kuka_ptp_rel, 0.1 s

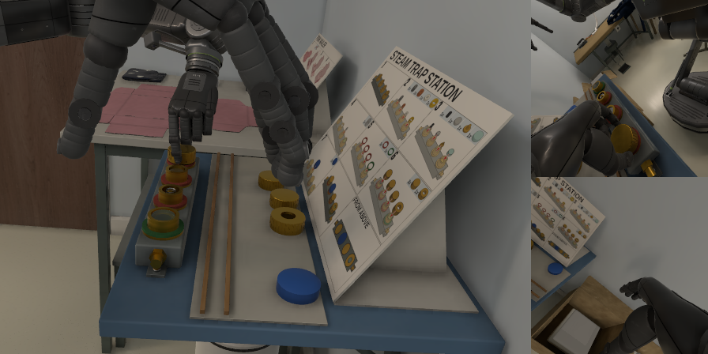R joints 108 60 -56 99 -100 104 -146, 473 -339 283, 0 0 -100, 100 0 0, 96, tips 15 -12 123, 21 106 124, 4 106 125, -13 107 122, -28 104 102. L joints 103 53 -95 90 130 -76 -71, 464 205 62, 1 -1 -100, 24 97 -1, 26, tips 15 -19 124, 16 -75 125, 7 -45 63, -10 -43 56, -22 -42 51. Torso joints 242. Base. Camera 478 -603 386, 15 90 -41, 99 -12 11

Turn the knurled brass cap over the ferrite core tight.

L: PTP_REL {A1 0.06, A2 0.27, A3 -0.02, A4 0.52, A5 -0.19, A6 0.37, A7 0.67}
L: GRIP(12.4)
L: SET_thumb({thumb_x -1.0, thumb_y 9.0, thumb_z 2.0})
L: SET_index({index_x -1.0, index_y -8.0, index_z 2.0})
